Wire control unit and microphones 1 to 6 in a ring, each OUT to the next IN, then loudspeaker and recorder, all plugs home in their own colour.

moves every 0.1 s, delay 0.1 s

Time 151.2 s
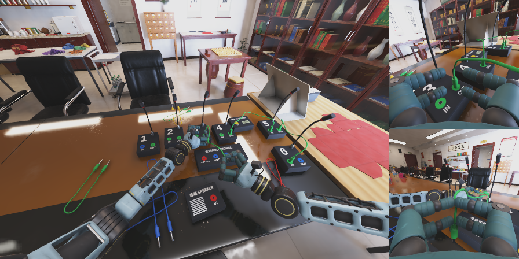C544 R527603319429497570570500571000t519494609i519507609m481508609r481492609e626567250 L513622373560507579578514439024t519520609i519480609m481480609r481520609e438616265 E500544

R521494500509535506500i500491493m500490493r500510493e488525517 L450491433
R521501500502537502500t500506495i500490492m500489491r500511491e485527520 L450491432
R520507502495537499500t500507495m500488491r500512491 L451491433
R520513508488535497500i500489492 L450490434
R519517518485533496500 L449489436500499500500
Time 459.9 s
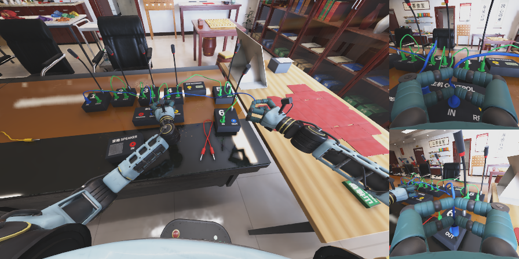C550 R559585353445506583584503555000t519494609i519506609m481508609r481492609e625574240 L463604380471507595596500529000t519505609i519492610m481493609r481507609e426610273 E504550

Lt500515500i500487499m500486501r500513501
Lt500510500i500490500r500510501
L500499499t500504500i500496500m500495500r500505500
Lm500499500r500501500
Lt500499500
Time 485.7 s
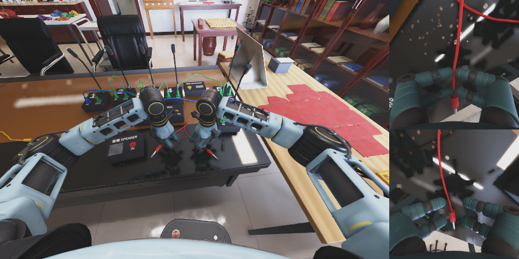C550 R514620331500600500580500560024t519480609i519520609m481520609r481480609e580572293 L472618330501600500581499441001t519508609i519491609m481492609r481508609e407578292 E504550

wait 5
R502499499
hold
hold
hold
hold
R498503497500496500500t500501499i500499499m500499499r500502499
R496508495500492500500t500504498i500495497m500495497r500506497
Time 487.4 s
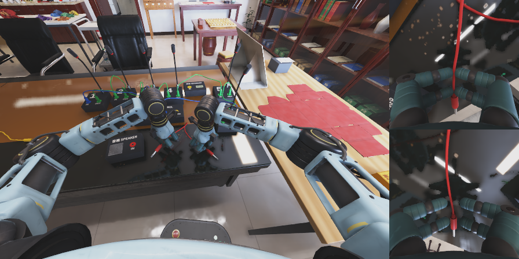C550 R513626330500600500574500568017t519483607i519516607m481516607r481485607e580574292 L472618329501600500581499441001t519508609i519491609m481492609r481508609e407578292 E504550

R500510499t500503499i500495498m500495498r500505498
Rt500500501i500500501m500500501r500500501
Ri500502502m500502502r500497502
Rt500499502
Rt500503502i500497502m500497502r500503502
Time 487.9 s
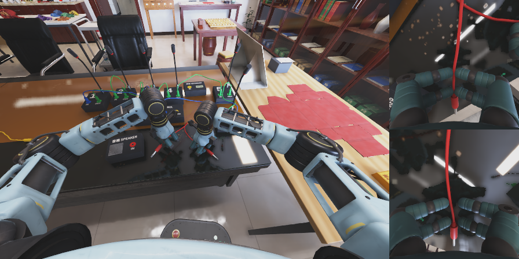C550 R512630330500600500573500568014t519485608i519514608m481515608r481486608e579576292 L472618330501600500581499441001t519508609i519491609m481492609r481508609e407578292 E504550

Rt500504501r500504501
Rt500504501
Rt500505500i500495500m500495500r500505500
Rt500505500i500495500m500495500
Rr500504501
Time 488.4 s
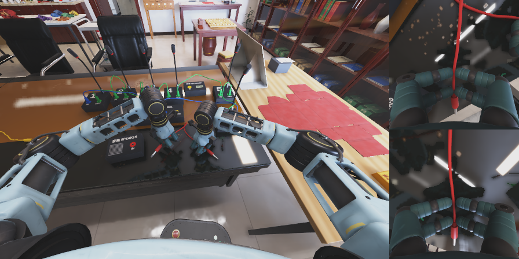C550 R512630330500600500573500568003t519490609i519510609m481510609r481491609e579576292 L472618330501600500581499441001t519508609i519491609m481492609r481508609e407578292 E504550

Rt500505501i500495501m500501501r500499501
Rt500501500i500497500r500499500
Rt500503498i500495497m500495497r500505497
Rt500506495i500491493m500489493r500510493
Rt500508493i500488490m500487490r500513490
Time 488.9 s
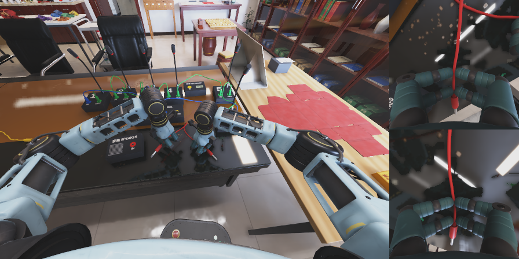C550 R512630330500600500573500568000t519492609i519508609m481509609r481492609e579576292 L472618330501600500581499441001t519508609i519491609m481492609r481508609e407578292 E504550

Rr500512491
Rm500488491
hold
hold
R500488499 L500494506505500497500
R498473498501499501500 L500489513510501494500
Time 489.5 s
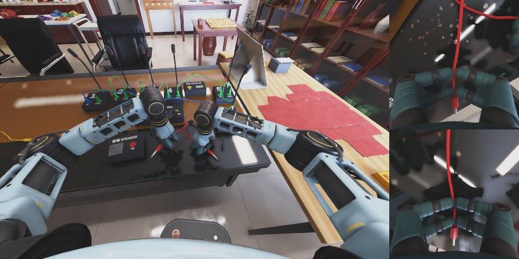C550 R512630330500600500573500568000t519492608i519507608m481508608r481492608e579576292 L472618330501600500581499441001t519508609i519491609m481492609r481508609e407578292 E504550

R490456497505498505500t500507496i500490493m500490493r500510493 L500482522516501489500
R479447495509495510500t500504498i500494496m500493496r500506496e505483504 L500477528521501486500
R467447493514493515500i500495497m500494497r500505497 L498474533525501482500
R457451491518491520500i500493496m500493496r500506496 L496472535529499480500t500495497m500507496
R450458490520490523500t500505496i500492494m500492494r500508494 L492472535530497480500t500494496i500508494m500508495r500492495
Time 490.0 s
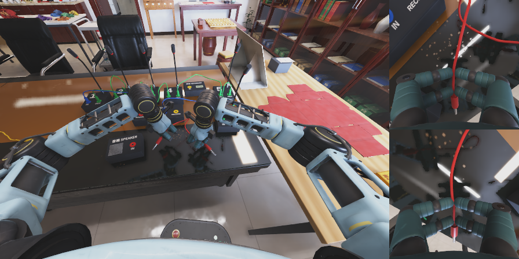C550 R507615329492599508570500571000t519492609i519508609m481509609r481492609e580571293 L473612339515597520580500440001t519508609i519491609m481492609r481508609e401577288 E504550

R447462489521489526500t500506495i500491493m500491493r500509493 L488473532531494480500i500510494m500509494r500491494
R447465488521488527500t500507495i500490492m500490492r500510492 L483476528532491481500t500493495i500511493m500510493r500490493e468492462
R447466489520488528500t500508494i500489491m500489491r500511491 L480478524532489481500t500492494i500512491m500511491r500489491
R448469489519489529500m500488491e500515495 L477480521532488483500i500513490m500512490r500488490
R448472491519489530500 L476481519532487484500
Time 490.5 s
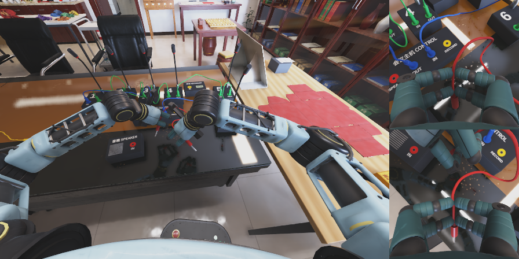C550 R486600326458585531559500581000t519492609i519507609m481508609r481492609e581573293 L468601353535573559585501448000t519508609i519491609m481492609r481508609e389574275 E504550

R449476495518490531500 L476482517532486485500r500488491
R450481498518490532500 L476483516533487486500
R452487502517491533500 L473483515534488487500e497521470
R453492505517492533500 L466483514533491489500e502532465
R457496506516494532500 L451485512528499491500e501529457
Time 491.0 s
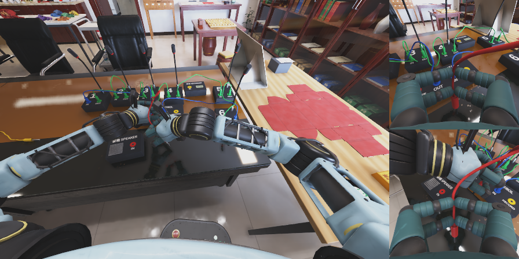C550 R464590326425552540547501588000t519493609i519507609m481508609r481492609e578582290 L458593362533533589594500465000t519508609i519492609m481492609r481508609e383575263 E504550

R461500507514495529500 L438489510521507494500e499521454
R468501505512496525500 L433496512513514497500
R474502504509497520500 L440500516507517499500
R482502503507498515500 L460503522503514500500
R489502503505498510500 L483505526502509500500t500494496i500509494m500508494r500492494e502494524
